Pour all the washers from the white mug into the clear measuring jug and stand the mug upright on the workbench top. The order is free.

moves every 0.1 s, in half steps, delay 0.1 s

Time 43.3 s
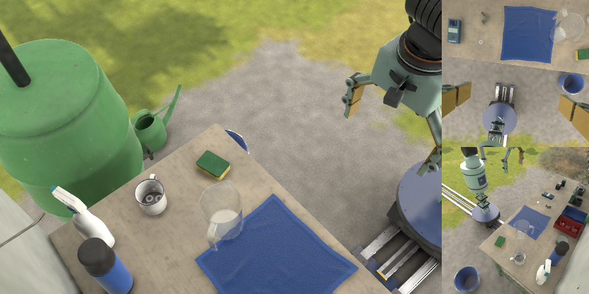C556 R575686375500600500439500579176e671555427

hold
R490504502
R473508509499498502500
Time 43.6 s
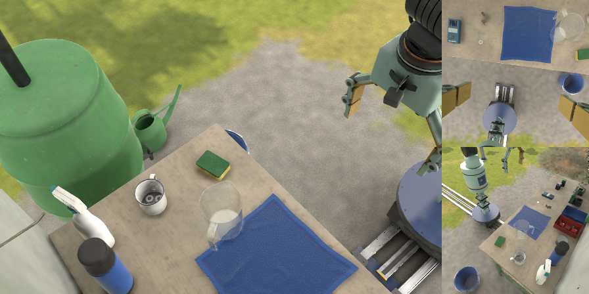C556 R575686375500600500439500579176e671555427

R451516519495496503500
R433524528491496506500
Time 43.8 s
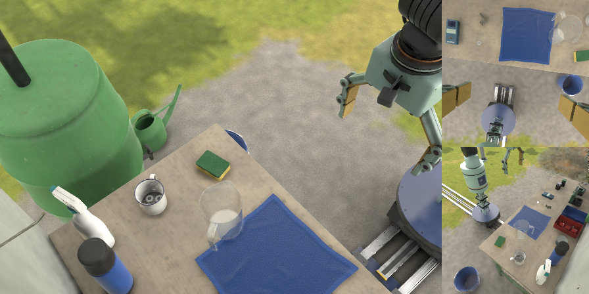C556 R571687376499600499438500579176e669556427

R416530536488494509500
R409534540485492514500
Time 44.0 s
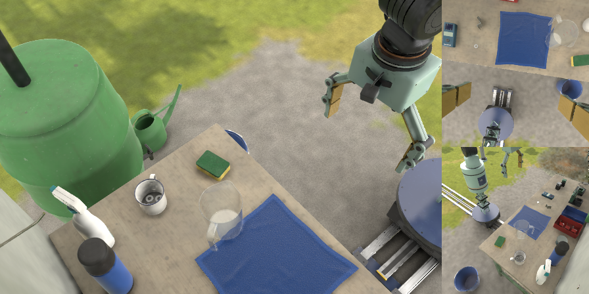C556 R564690379497600496437501577176e665557428

R408536544484490517500
R409536546482490517500
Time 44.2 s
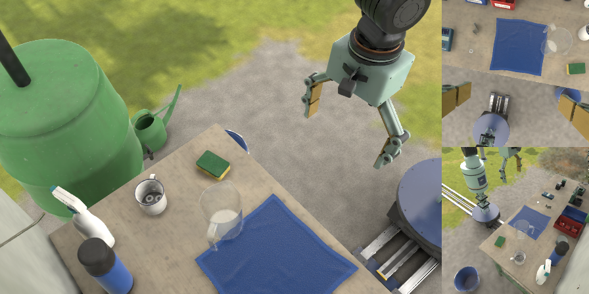C556 R552695385493599489433503574176e657560433

R407538547480490520500
R407540547480490520500
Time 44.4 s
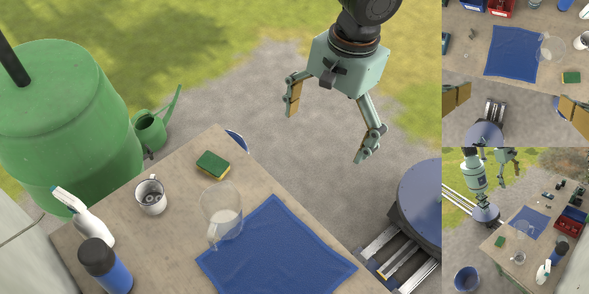C556 R544698388490598484431505572176e655562435

R411540548480490520500
R409542546480490520500
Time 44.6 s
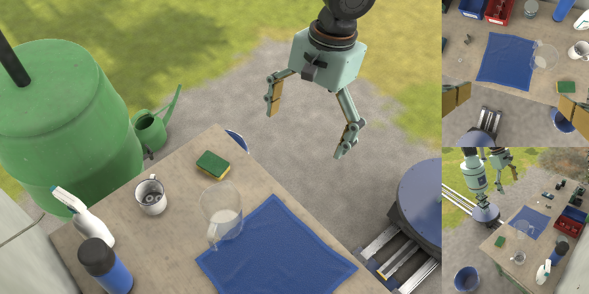C556 R535702393485596476427506569176e649564439

R409544548481490521500
R411544546481490521500
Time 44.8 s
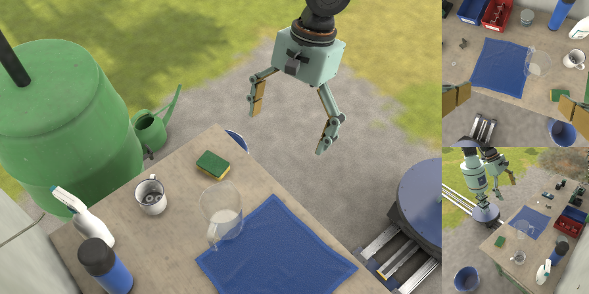C556 R525707398481593469424506565176e643568443

R412546545482490519500
R410548544482492519500
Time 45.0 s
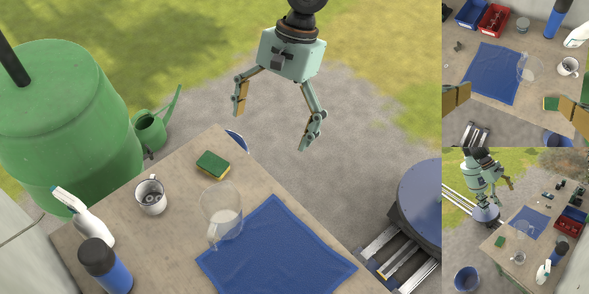C556 R514713404477589461420506560176e633575450

R410550542482492517500
R411550541482492517500
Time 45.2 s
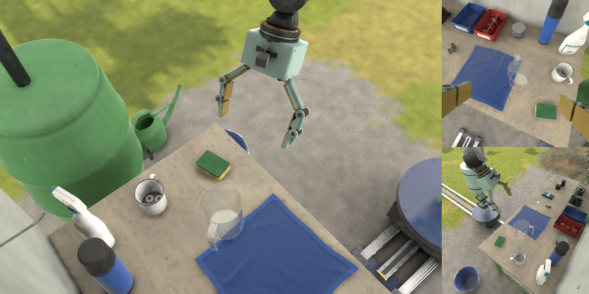C556 R507717407474586456419505558176e629578452

R409552540482492517500
R412554535484494517489
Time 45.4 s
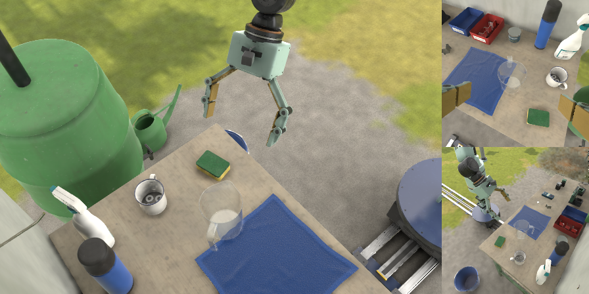C556 R495723413472581449416505554176e617589459

R411556533486494516500
R410558529485494514478
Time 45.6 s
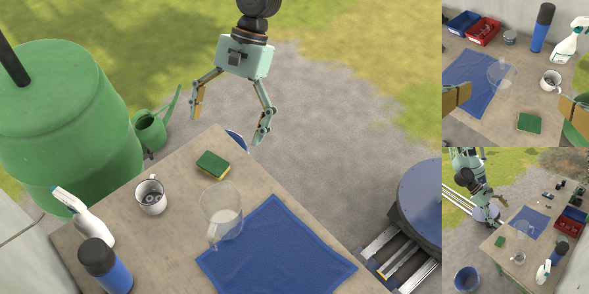C556 R486729416470578444414504551165e610598463

R410560527487496514500
R411564523487498514486
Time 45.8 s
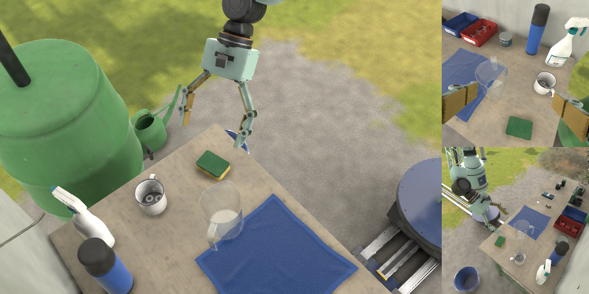C556 R477736419470574440412503548153e602609467

R415564516488498511500
R414566512490500511492
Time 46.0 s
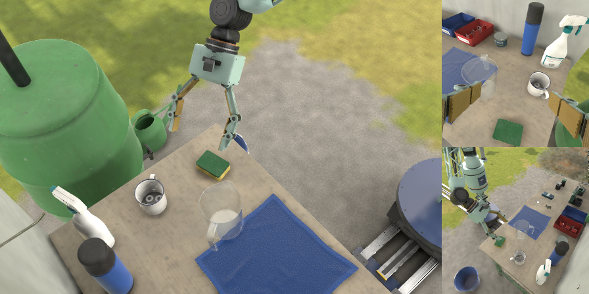C556 R468742421469571437412503547142e595621470

R416570501492500510500
R418570494
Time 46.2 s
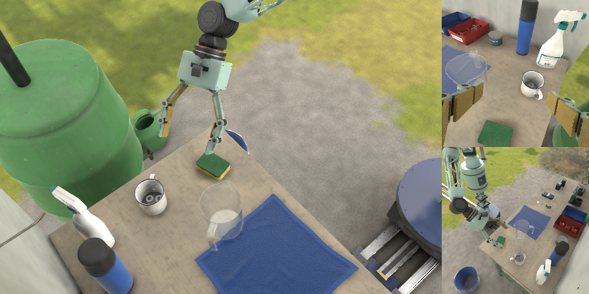C556 R461748422469570436411502546136e592627471

R425568490496502507500
R440558482
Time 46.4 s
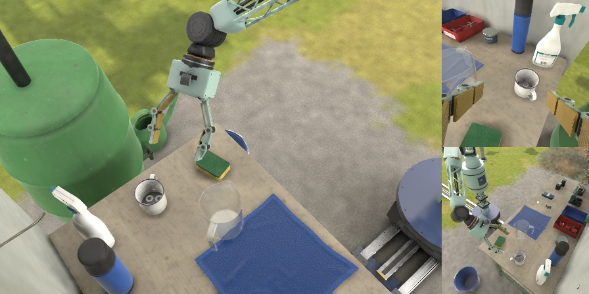C556 R453755422469569435411502545136e586640471

R454544483
R467532484
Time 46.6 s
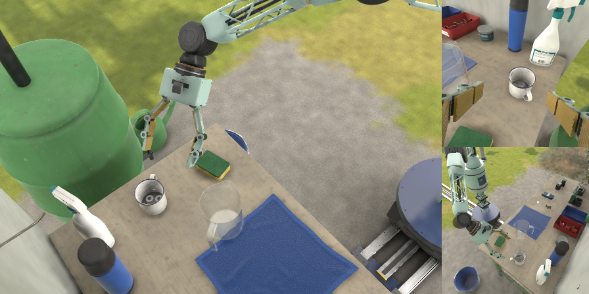C556 R447761420468568434411502545136e582652471

R481516488
hold
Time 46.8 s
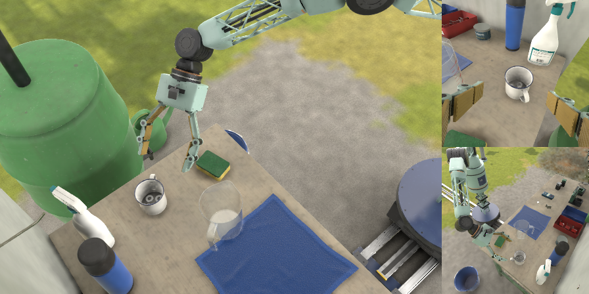C556 R444765419467568434411501545136e580660470

R499498496
hold
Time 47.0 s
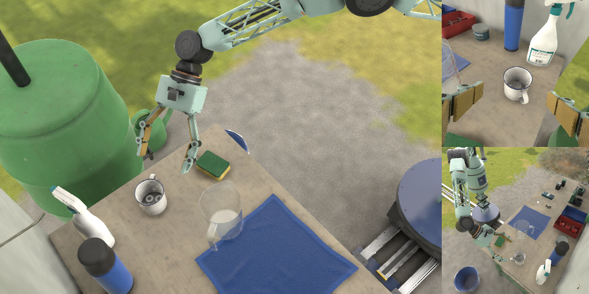C556 R444764419467567434411500546136e580660470

hold
hold
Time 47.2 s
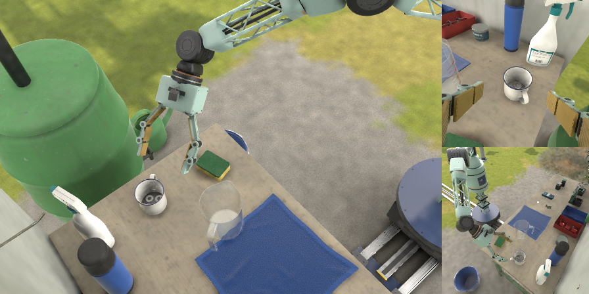C556 R444765418466567434411500546136e580659470

hold
hold
hold
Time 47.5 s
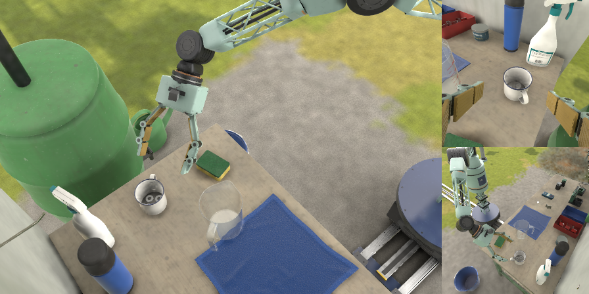C556 R444764418466567434411500546136e580659470

R494510493
R487524483
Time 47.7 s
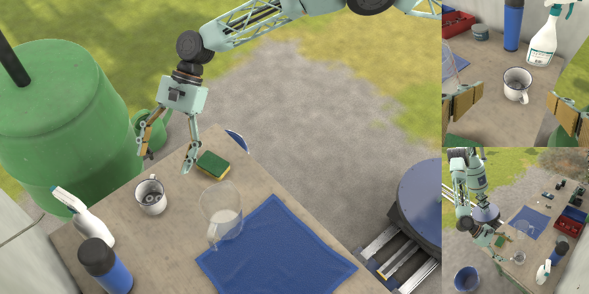C556 R444765418466567434411500546136e580660470

R480542470
R476550461498500500493
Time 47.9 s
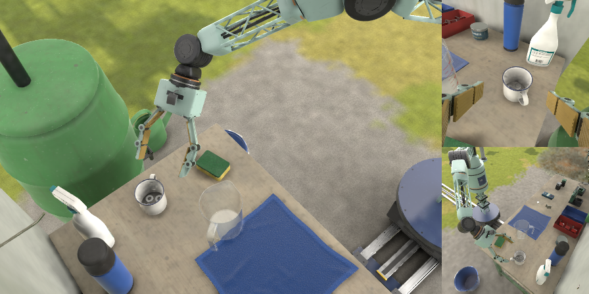C556 R442767416466567434411500546136e579662469

R472554454
R471556450499502502481
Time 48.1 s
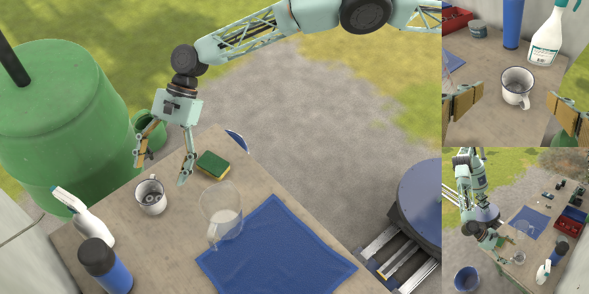C556 R439773412467568434411501545131e578670466

R475550453
R477540460499502502492
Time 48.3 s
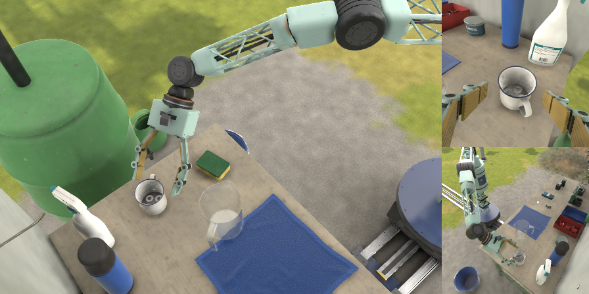C556 R436780405467568434411501545117e576685462

R482528471
R486524479
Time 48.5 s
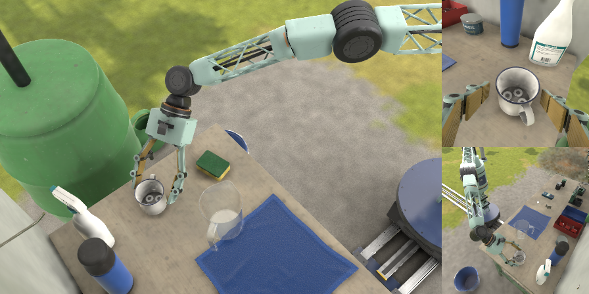C556 R435783403467568434411501545113e575689461

R492514484
R493510489
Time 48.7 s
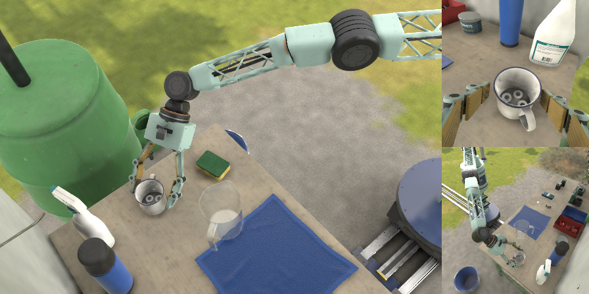C556 R434785401467568434411501546113e575694459

hold
hold
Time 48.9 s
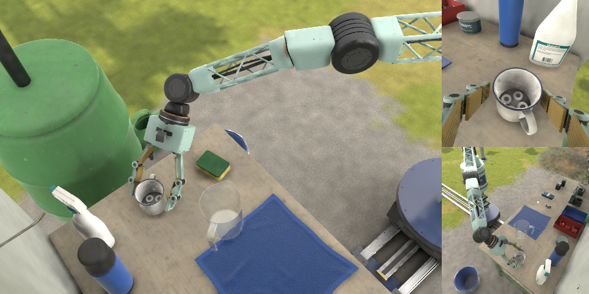C556 R433785399466567434411500546113e575697459

hold
R500502500500500502460
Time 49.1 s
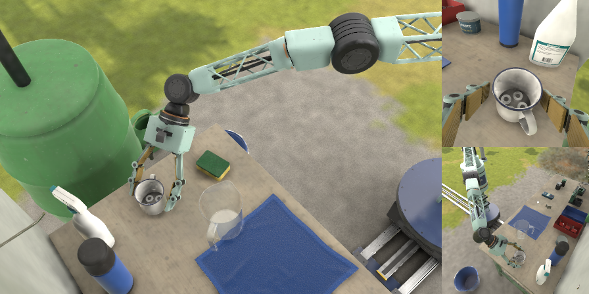C556 R433785399466567434411500546113e575697459

R500502500500500500460
R500500500500500500460
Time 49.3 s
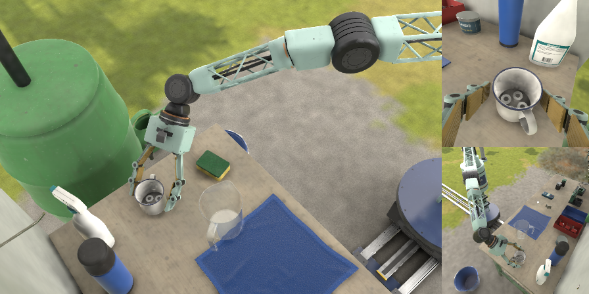C556 R433786399466567434411500546100e575696459

R498500500500500500468
hold
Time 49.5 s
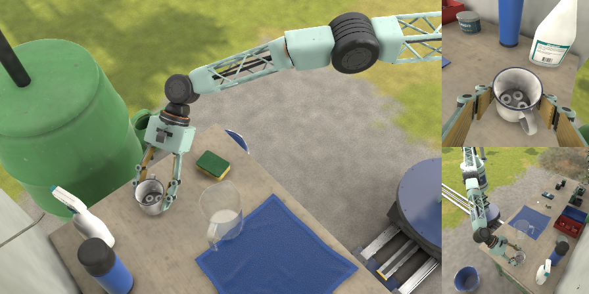C556 R433786399466567434411500546079e575696459

hold
hold
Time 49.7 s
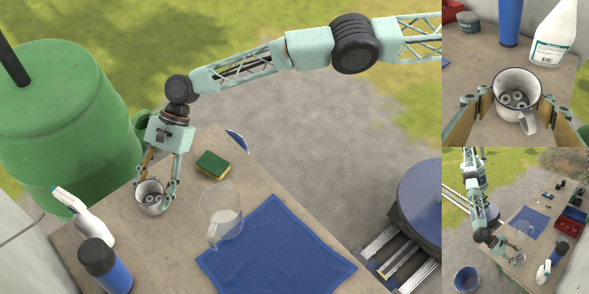C556 R433786399466567434411500546079e575697459

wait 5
R500486502
R500468502
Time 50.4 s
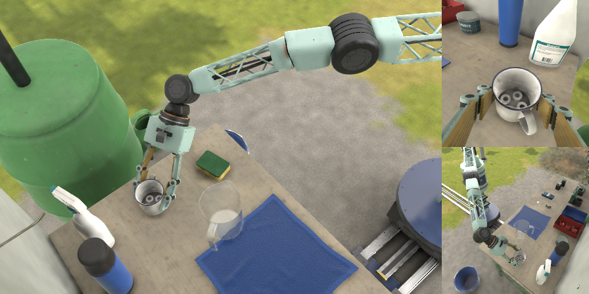C556 R433786399466567434411500546079e575697459

R502446501502500500500
R502432500506500500500
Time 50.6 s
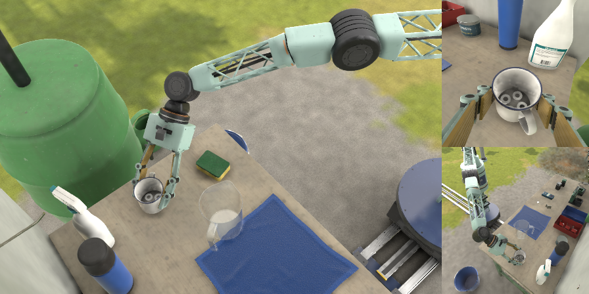C556 R433782400465566434411500546079e575694459

R502418500513498501500
R502408500521496501500
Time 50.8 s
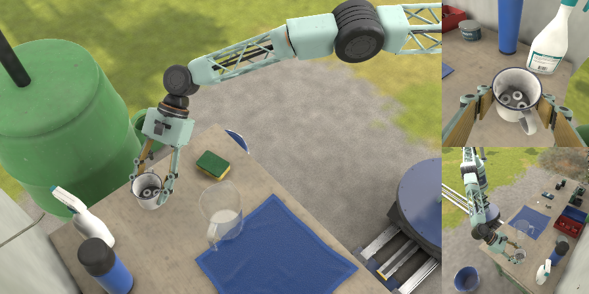C556 R433774400465567435411498546079e576686459

R508404500528496503500
R516406498534496504500
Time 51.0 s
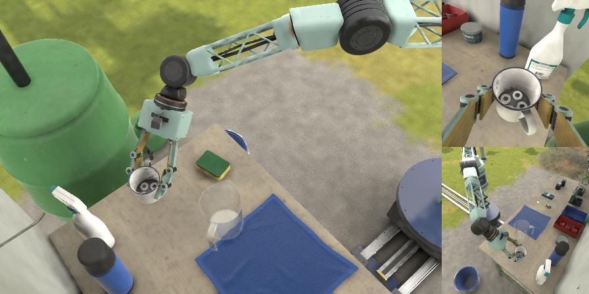C556 R433765400465572440411494545079e577678457

R528412497536496505500
R536422497540498504500
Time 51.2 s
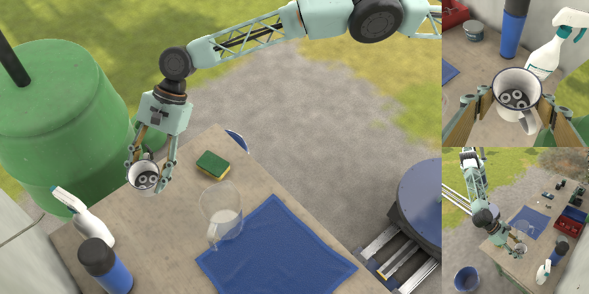C556 R436753399464579450410485541079e581658451

R545436497538498505500
R550446495538496505500
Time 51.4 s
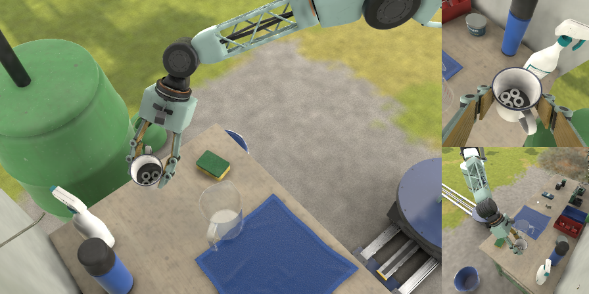C556 R440746399462583460411477539079e585644446

R552466495536496503500
R548480494532498502500
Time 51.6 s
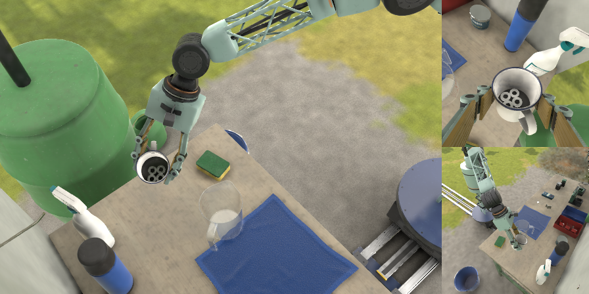C556 R446742399460587470411471534079e590633441

R538490494525498502500
R526496495516498500500
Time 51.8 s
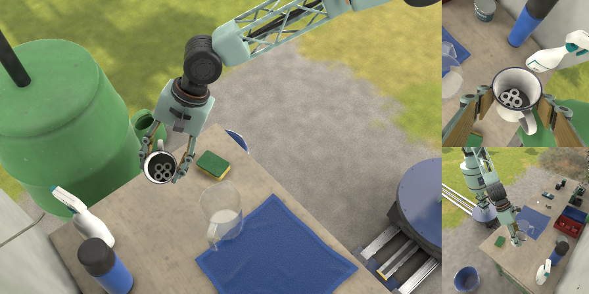C556 R449741398459588476411467531079e593630439

R514500497
R504500499504500499500
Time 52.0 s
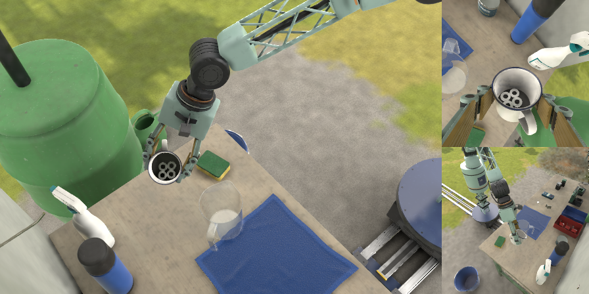C556 R451741398459589480411466529079e595626436

hold
hold
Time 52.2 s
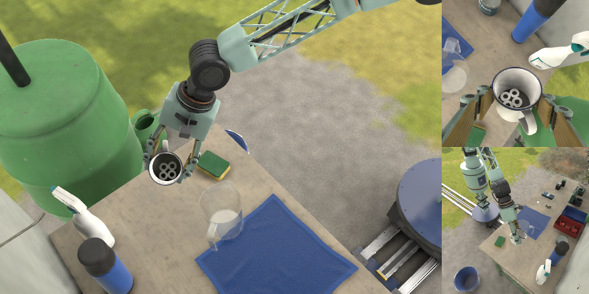C556 R452741398460589481411466529079e595626436

R511500501506498500500
R524500498513498503500
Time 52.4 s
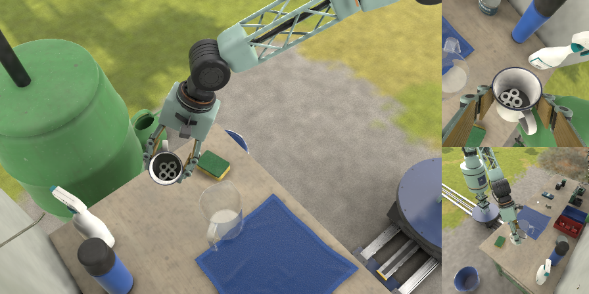C556 R452741398460589481411466529079e595626435

R544498495522498505500
R556498494529498507500
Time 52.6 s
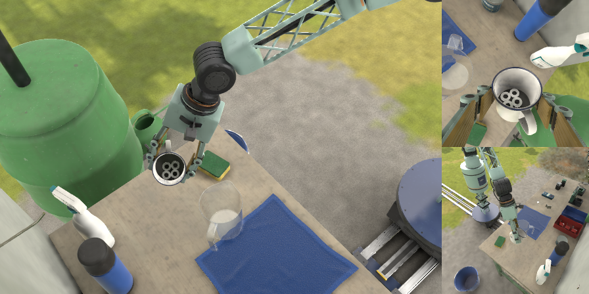C556 R455741398458590485411463526079e597623434

R564500492535498508500
R566500491536498505500
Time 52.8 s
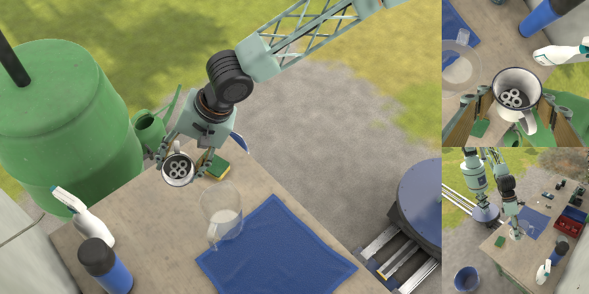C556 R461741397455589493412457521079e601617430

R564500492538498505500
R562502490539498507500
